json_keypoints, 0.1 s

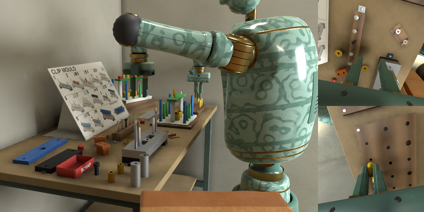R 422 -374 908, 1 0 -100, 98 18 1, 11. L 461 156 991, 1 0 -100, -99 -17 -1, 34. Base. Camera -177 1209 1198, 45 -87 -20, -88 -47 1
{"right": {"points": [421.2, -373.3, 1028.0, 406.9, -376.2, 907.9, 437.2, -370.8, 908.1]}, "left": {"points": [460.2, 156.6, 1110.6, 434.3, 151.8, 990.5, 487.7, 161.0, 990.8]}, "base": [0.0, 0.0, 0.000]}

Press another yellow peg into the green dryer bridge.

{"right": {"points": [422.6, -348.1, 1072.2, 413.1, -350.1, 952.1, 432.8, -346.5, 952.2]}, "left": {"points": [460.2, 156.8, 1110.6, 434.3, 152.0, 990.4, 487.7, 161.1, 990.7]}, "base": [-0.1, 0.0, 0.000]}
